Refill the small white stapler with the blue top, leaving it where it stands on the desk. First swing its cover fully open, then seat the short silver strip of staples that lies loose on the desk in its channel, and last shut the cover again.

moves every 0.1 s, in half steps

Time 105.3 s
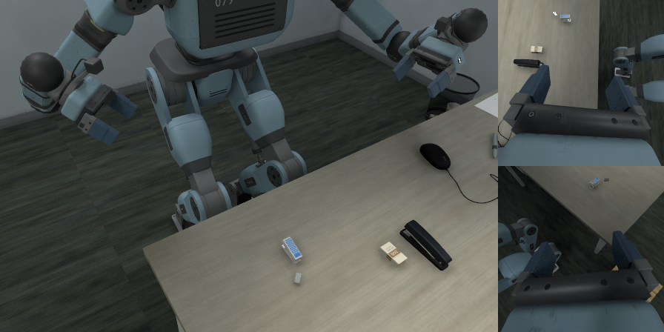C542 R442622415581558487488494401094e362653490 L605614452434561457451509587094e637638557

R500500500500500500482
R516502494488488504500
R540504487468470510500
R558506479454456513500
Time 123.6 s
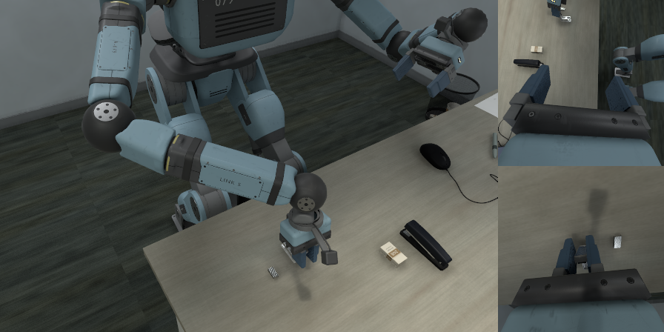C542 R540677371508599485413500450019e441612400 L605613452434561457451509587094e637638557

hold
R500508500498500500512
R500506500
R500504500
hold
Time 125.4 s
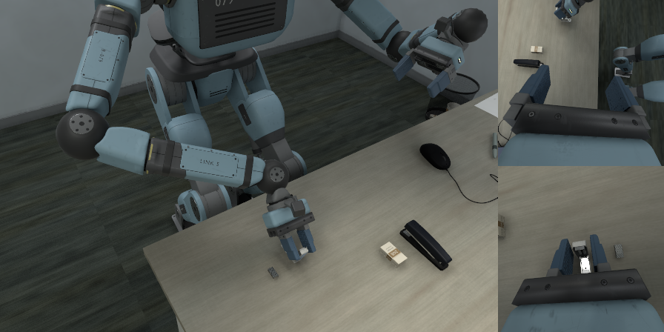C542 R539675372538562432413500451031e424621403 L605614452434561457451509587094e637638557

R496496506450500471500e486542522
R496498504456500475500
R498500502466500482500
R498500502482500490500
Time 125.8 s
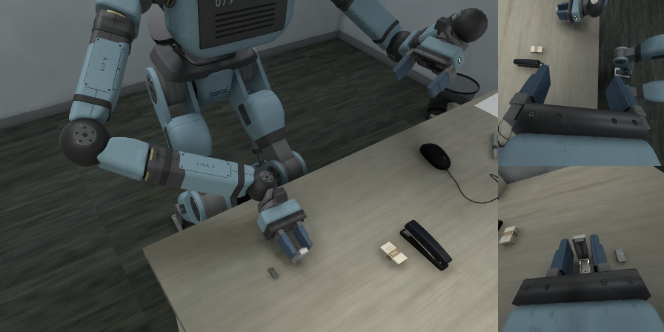C542 R539675373548524416413500450031e422629408 L605614452434561457451509587094e637638557

hold
R500498500498500500500
hold
hold
R500500498500500500469
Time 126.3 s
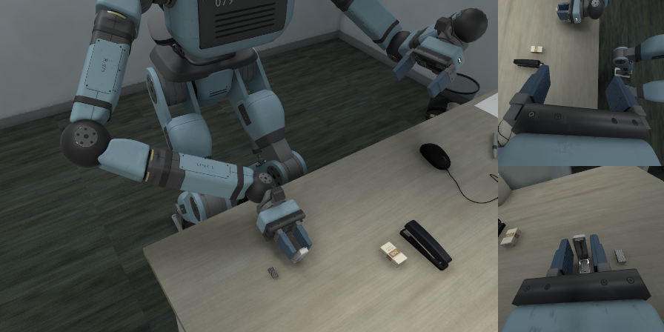C542 R538674374548521415413500450031e422630408 L605614452434561457451509587094e637638557

hold
R500500500
hold
hold
hold
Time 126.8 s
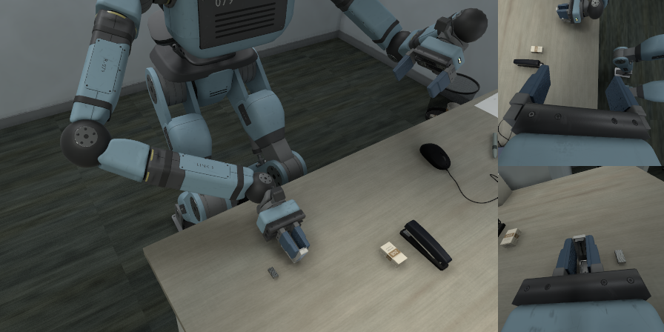C542 R538674374548521415413500450018e422630408 L605614452434561457451509587094e637638557

R500504500504500502500
R502508498508500504500
R502510498514500508500
R504512494522500512500
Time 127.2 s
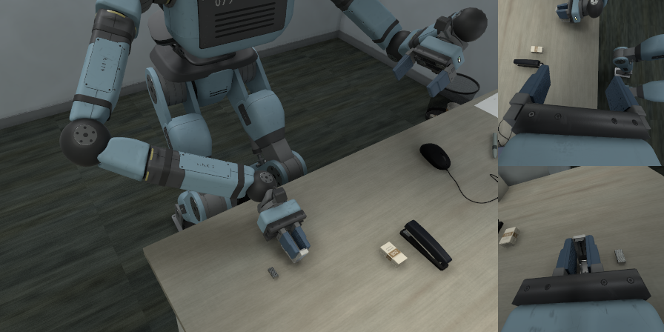C542 R539675373548525416413500451018e422628408 L604613452434561457451509587094e637638557

R504514492534500518500
R506516490540500523500
R506518490542500525500
R504518490542500525500
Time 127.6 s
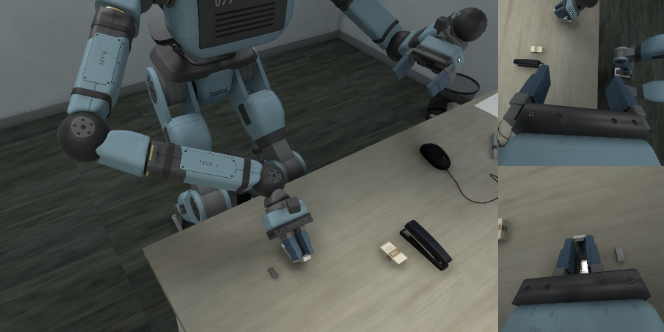C542 R540676371541556428413500451018e425622404 L604613452434561457451509587094e637638557

R504520492542500525500
R504520492542500525500
R502522494542500525500
R502522494542500523500
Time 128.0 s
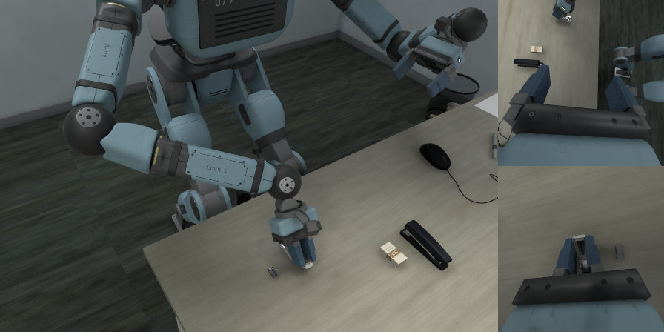C542 R541678370528582451413500450018e431615400 L605613452434561457451509587094e637638557

R502524496542500525500
R502524496540500525500
R502522498534502520500
R500518498526502514500
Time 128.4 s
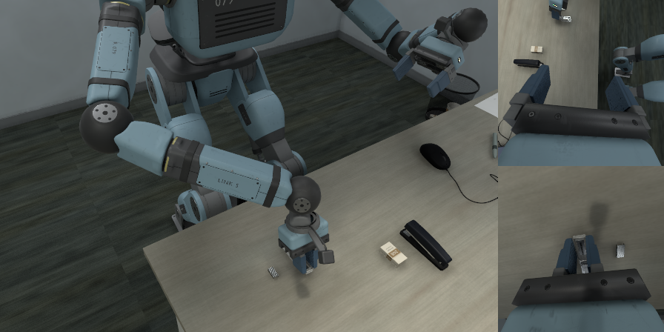C542 R541681369514596476413500450018e440612400 L605613452434561457451509587094e637638557

R500514500514500508500
R500512500
hold
hold
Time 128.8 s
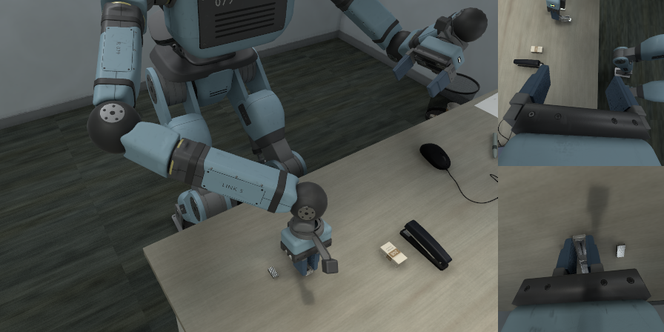C542 R541681369509598485413500450018e443613400 L605613452434561457451509587094e637638557

R500508500498500500513
R500504500
hold
R500502500
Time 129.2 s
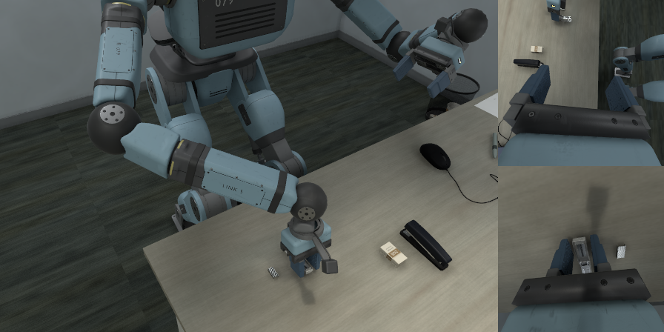C542 R541682369509598484413500450031e443613400 L605614452434561457451509587094e637638557

hold
hold
hold
hold
R496474500492500494509e482482492
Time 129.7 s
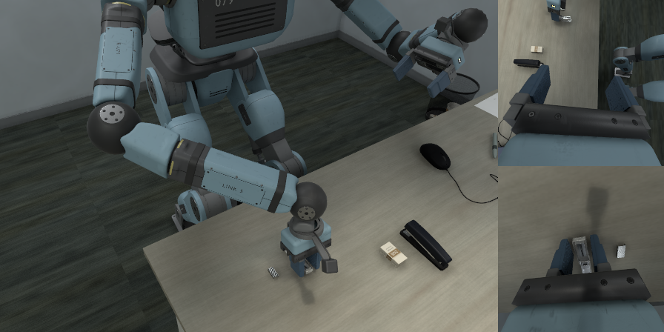C542 R541682369509598484413500450031e443613400 L605614452434561457451509587094e637638557

R490452498482500490500
R478452496472500484500
R470466496464500480500
R462478494460500478500
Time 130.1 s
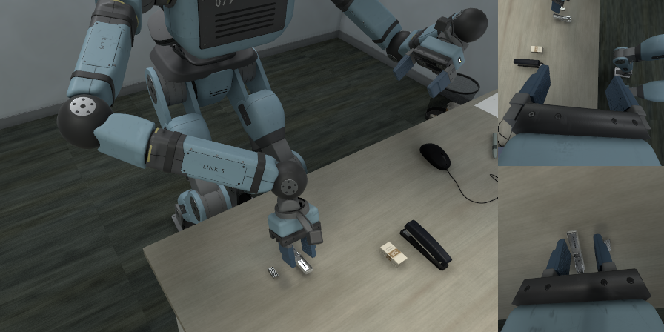C542 R537672368520591464413500451040e431608398 L605613452434561457451509587094e637638557

R460486493458500477500
R460496493458500477500
R464504496460500477500
R468510496466500480500
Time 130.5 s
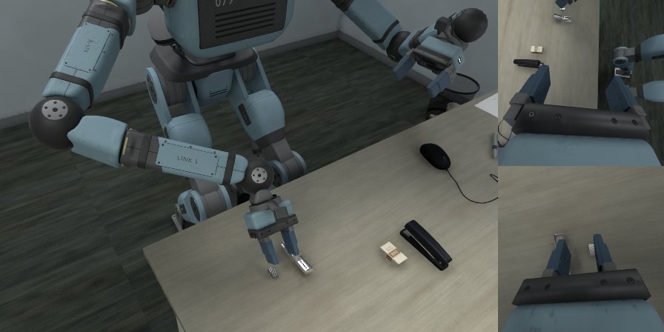C542 R527671367536568436413500451040e416611401 L605614452434561457451509587094e637638557

R472514496474500484500
R482518498486500492500
R490520498
R496512498
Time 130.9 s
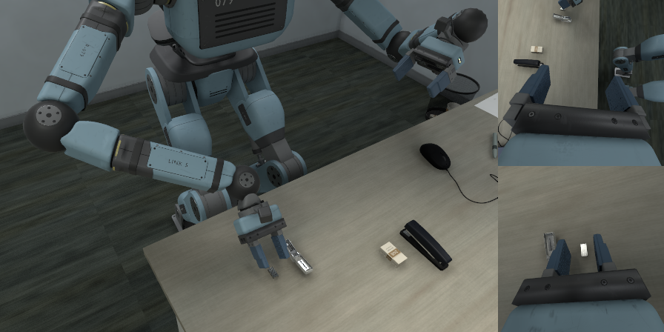C542 R524675366539560431413500451040e410615403 L605614452434561457451509587094e637638557

hold
R500500500
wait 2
R502516496500498500482
R504528494
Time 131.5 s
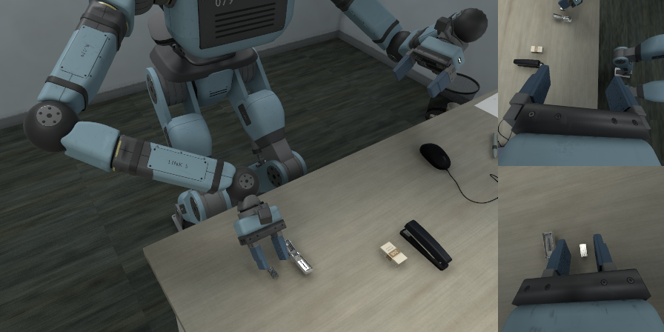C542 R524676366540560431413500450032e411616404 L605613452434561457451509587094e637638557

R502528496
R500520498
R500510500
hold
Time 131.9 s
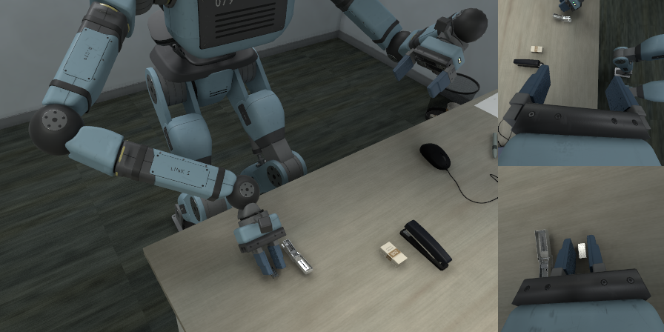C542 R524681365540560431413500450022e412618404 L605614452434561457451509587094e637638557

hold
R500500500500500500496
hold
R500500500500500500496
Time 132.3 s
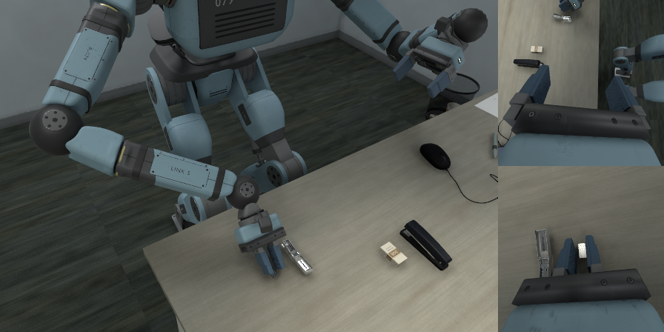C542 R524681366540560431413500450014e412618404 L605614452434561457451509587094e637638557

hold
R500500500500500500496
hold
R500500500500500500497
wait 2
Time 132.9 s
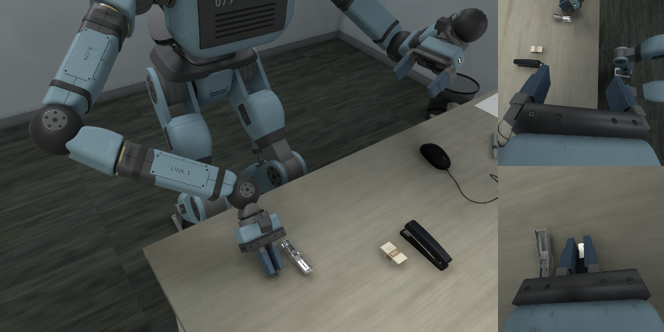C542 R524681366540560431413500450013e412618404 L605614452434561457451509587094e637638557

R500476504
R502452514504500500500
R506450538514500500500
R511464564524502500500
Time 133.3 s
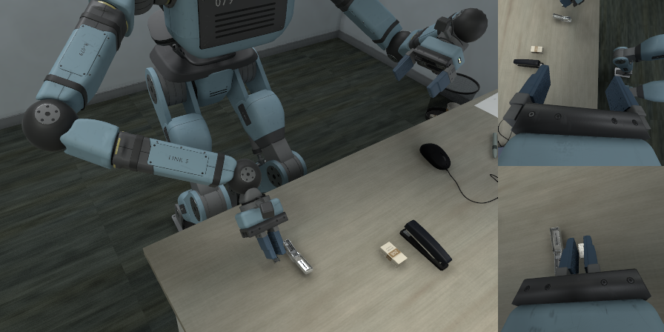C542 R525672372540565435413504450013e410615403 L605613452434561457451509587094e637638557

R513480572526502500500
R511494568522502502500
R509500560518502502500
R509502550514500500500
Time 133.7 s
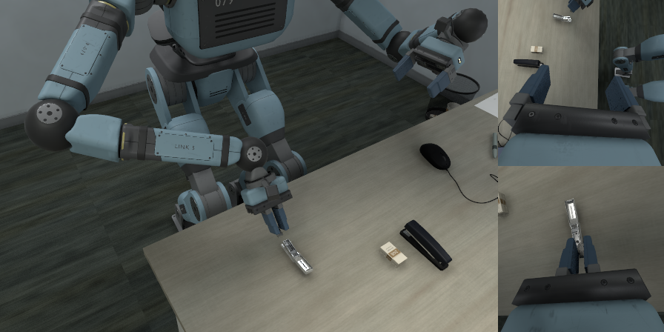C542 R527670386538575446412511453013e412614403 L605614452434561457451509587094e637638557

R506504538508500500500
R504502524
R502502512
hold
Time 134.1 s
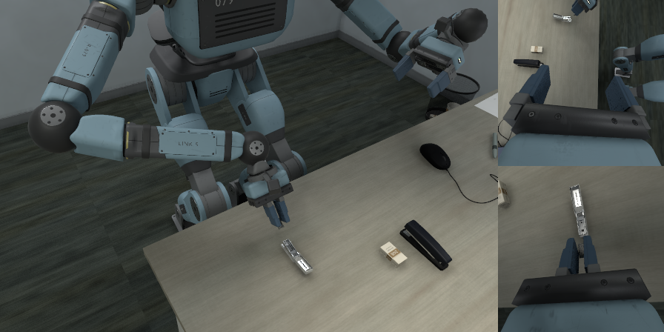C542 R528671391538576448412512453013e413615403 L605614452434561457451509587094e637638557

R500500500
hold
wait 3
R512504480e512492494
R525508460
